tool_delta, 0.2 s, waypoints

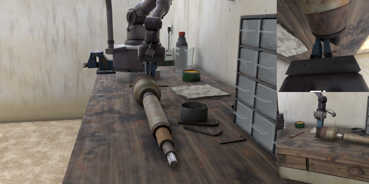R 39 189 1018, -7 99 8, -99 -7 -8, 9. Camera 1169, -1 25 97, 100 2 0

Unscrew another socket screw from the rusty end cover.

R499498503464499500491
